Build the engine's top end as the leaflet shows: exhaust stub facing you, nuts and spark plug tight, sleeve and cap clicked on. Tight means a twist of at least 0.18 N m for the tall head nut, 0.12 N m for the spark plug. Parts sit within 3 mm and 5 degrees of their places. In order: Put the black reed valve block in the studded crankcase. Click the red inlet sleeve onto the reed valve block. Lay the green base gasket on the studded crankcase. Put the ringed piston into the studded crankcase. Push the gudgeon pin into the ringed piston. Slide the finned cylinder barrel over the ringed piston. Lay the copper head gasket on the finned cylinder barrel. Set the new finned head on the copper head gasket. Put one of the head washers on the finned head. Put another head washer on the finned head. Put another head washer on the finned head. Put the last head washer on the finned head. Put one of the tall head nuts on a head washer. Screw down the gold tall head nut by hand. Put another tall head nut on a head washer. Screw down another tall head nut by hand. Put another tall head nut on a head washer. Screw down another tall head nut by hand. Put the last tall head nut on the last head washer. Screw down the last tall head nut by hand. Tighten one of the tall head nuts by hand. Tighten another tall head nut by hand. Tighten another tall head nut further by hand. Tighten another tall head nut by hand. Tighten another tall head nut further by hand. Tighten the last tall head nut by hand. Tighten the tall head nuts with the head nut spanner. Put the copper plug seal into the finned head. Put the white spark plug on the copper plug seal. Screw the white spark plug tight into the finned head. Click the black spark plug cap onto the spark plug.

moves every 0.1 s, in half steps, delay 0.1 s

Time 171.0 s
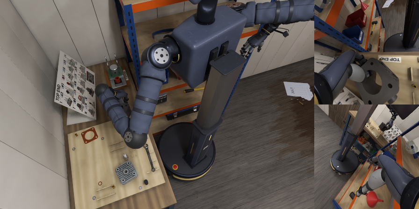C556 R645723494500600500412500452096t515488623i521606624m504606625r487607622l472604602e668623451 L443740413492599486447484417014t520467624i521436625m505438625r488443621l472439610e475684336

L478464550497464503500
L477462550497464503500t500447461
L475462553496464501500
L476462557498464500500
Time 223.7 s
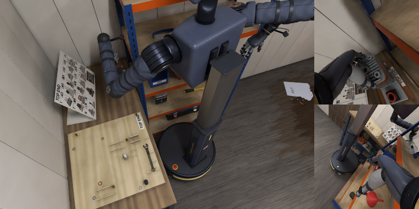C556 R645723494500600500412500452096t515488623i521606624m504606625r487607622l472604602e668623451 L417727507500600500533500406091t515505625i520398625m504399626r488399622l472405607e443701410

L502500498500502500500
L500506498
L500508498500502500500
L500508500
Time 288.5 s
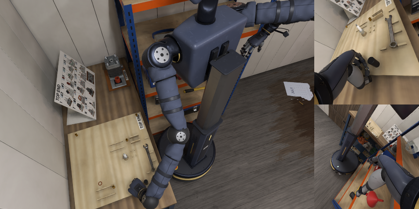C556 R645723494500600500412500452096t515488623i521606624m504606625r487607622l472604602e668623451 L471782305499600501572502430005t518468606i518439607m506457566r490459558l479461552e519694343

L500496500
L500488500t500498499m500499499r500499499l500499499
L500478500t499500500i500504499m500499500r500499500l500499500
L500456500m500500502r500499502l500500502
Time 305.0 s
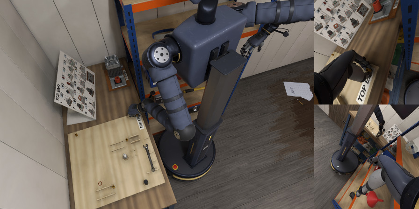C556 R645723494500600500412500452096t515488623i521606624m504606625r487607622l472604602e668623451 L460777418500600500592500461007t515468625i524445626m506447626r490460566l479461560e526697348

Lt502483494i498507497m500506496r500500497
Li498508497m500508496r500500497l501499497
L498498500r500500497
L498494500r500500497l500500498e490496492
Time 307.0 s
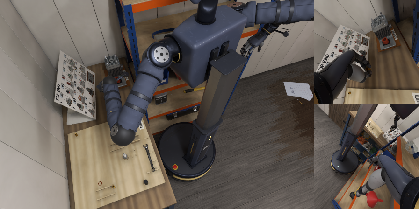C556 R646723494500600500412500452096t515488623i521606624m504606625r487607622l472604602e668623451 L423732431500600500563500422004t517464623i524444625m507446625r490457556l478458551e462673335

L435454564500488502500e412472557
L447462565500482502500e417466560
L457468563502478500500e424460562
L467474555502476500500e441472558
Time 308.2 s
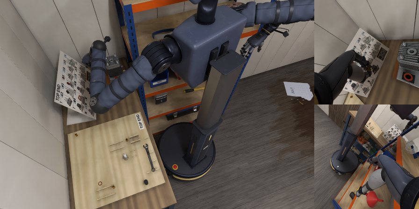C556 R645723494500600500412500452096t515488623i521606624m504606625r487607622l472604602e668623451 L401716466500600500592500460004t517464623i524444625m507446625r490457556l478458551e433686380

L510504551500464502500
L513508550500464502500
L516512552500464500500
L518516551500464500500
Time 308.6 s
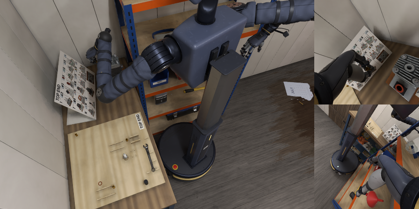C556 R645723494500600500412500452096t515488623i521606624m504606625r487607622l472604602e668623451 L403717479500600500599500490004t517464623i524444625m507447625r490457556l478458551e435694400

L521520549500464500500
L522524544500464500500
L521530538500468502500
L520534532500472502500
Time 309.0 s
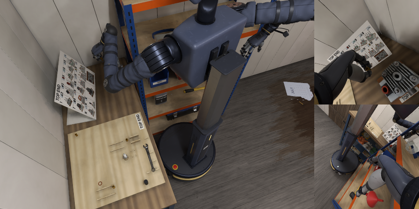C556 R645723494500600500412500452096t515488623i521606624m504606625r487607622l472604602e668623451 L407721490500600500598500517004t517464623i524444625m507447625r490457556l478458551e440698418

L518540525500476500500
L512542518500482500500e518506527
L506530509500490500500
L500510502500496500500
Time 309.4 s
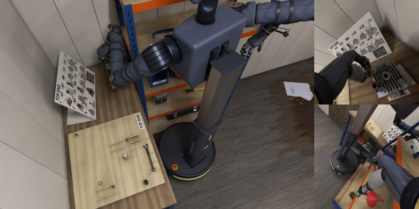C556 R645723494500600500412500452096t515488623i521606624m504606625r487607622l472604602e668623451 L411729496499600500594501535004t517464623i524444625m507447625r490457556l478458551e445700427

hold
hold
L502500500t498486495m499507497
hold
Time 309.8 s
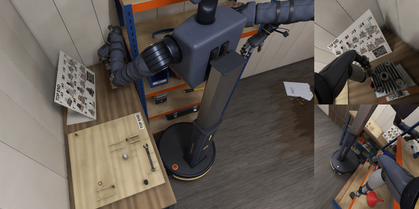C556 R645723494500600500412500452096t515488623i521606624m504606625r487607622l472604602e668623451 L411731496499600500593501537004t517464623i524444625m507447625r490457556l478458551e446700427

hold
hold
L498502500
L498506500
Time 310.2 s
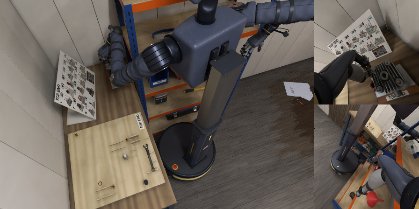C556 R645723494500600500412500452096t515488623i521606624m504606625r487607622l472604602e668623451 L411731496499600500593501537004t516464623i524445625m506447625r490457556l478458551e446700427

L498510500
L500512500
L500512500
L500512500
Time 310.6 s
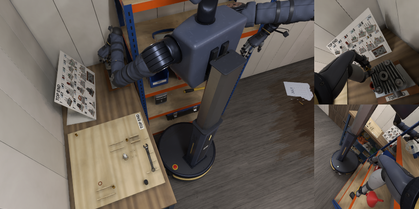C556 R645723494500600500412500452096t515488623i521606624m504606625r487607622l472604602e668623451 L411733496499600500593501537004t516464623i524445625m506447625r490457556l478458551e446700427

L502512500
L502514500
L500512502
L502510502
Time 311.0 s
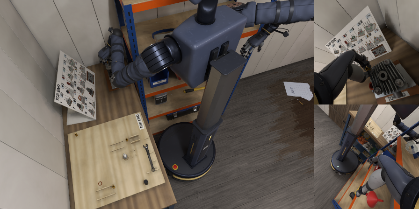C556 R645723494500600500412500452096t515488623i521606624m504606625r487607622l472604602e668623451 L410735496499600500593501537003t516464623i524444625m506446625r490457556l478458551e447701427

hold
L500500500
hold
hold
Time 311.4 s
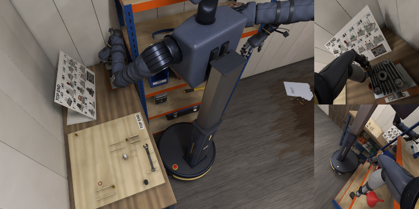C556 R645723494500600500412500452096t515488623i521606624m504606625r487607622l472604602e668623451 L410736496499600500593501537004t516464623i524444625m506446625r490457556l478458551e447701427

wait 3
L502500502
hold
hold
L502500502500542498500
L500500502500582498500
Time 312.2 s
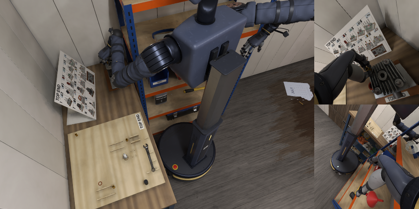C556 R645723494500600500412500452096t515488623i521606624m504606625r487607622l472604602e668623451 L410736496499600500593501537004t516464623i524444625m506446625r490457556l478458551e447701427

L500500502500598500500i498509497m500509496
L502500502500600500500e455474408
L502500502502600498500
L502500502500598498500
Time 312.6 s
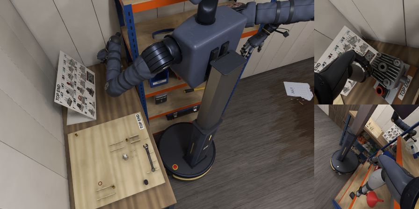C556 R645723493500600500412500452096t515488623i521606624m504606625r487607622l472604602e668623451 L410736496499600499596501471004t516464623i524444626m506446625r490457556l478458551e439698409

L504500501500598498500
L504500501500598498500
L505500503502592498500e466448475
L504500501500586498500
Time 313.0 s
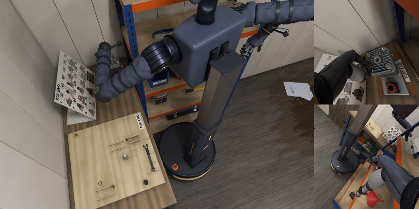C556 R645723494500600500412500452096t515488623i521606624m504606625r487607622l472604602e668624451 L410736496499600499550499414004t516464623i524445626m506446626r490457556l478458551e431689395

L504500501500582498500
L504500501500582498500
L504500501500584498500
L504500499498590500500
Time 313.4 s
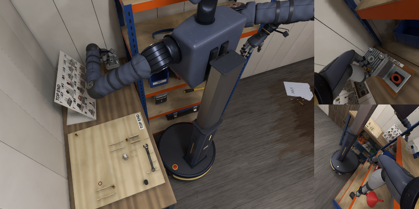C556 R645723494500600500412500452096t515488623i521606624m504606625r487607622l472604602e668623451 L410736496499600499490499401004t516465624i524445626m506447625r490457556l478458551e426681397

L504500499498596500500
L504500499498600498500
L504500499500600498500
L504502499498600500500
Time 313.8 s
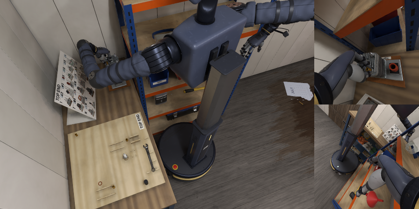C556 R645723494500600500412500452096t515488623i521606624m504606625r487607622l472604602e668623451 L410736497499600499428499431004t516465624i524445626m506447625r490457556l478458551e426680413

L502500498498588500500e516460605
L502498498498550500500
Lt500484495m499506496
hold
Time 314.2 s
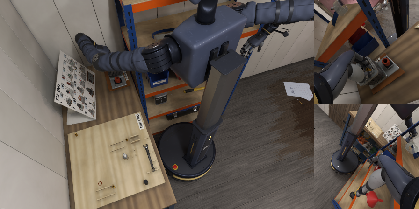C556 R645723494500600500412500452096t515488623i521606624m504606625r487607622l472604602e668624451 L411736497500600500402500482004t516466624i524446625m507448625r490457556l478458551e429674433

Lt501483494
hold
hold
hold
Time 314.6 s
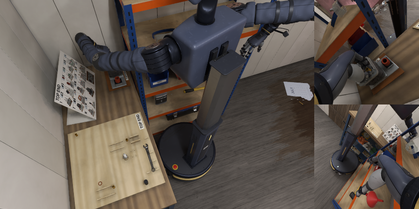C556 R645723494500600500412500452096t515488623i521606624m504606625r487607622l472604602e668624451 L410736496500600500401500483004t515466624i523446625m506448625r490457556l478458551e429674433

hold
Lt501485495i499507497m500506497
L500498498498496502500t500493498i499503499m500503499
Lt500501500i500499500m500499500
L499500496500490500500t500502500i499498500m500498500
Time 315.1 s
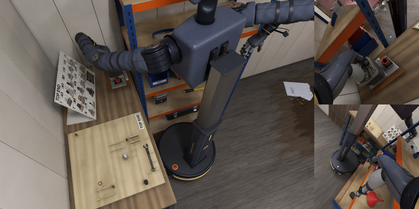C556 R645723494500600500412500452096t515488623i521606624m504606625r487607622l472604602e668624451 L410736496499600500402499482004t515466624i524446625m506447625r490457556l478458551e429674433

L500500498500454500500t500503500i500497500m500497500
L498500498500416502500t500503500i500496500m500496500
L497500497502396502500t500509500i500488500m500487500r500501502l500501501
L497500497502394502500m500487500r500502506l501502505e488516382
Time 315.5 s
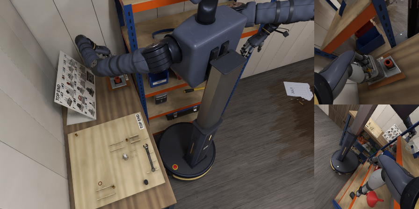C556 R646723494500600500412500452096t515488623i521606624m504606625r487607622l472604602e668624451 L411736496499600498412498452011t515470624i524442625m506444625r490457556l478458551e426677422

L500498498502400500500t500504500r500501504l501501504
L502498502504406499500r500503504l501502504
L503500503502410502500t500499500r500502504l501502503e506510437
L502498502502412502500e523536458
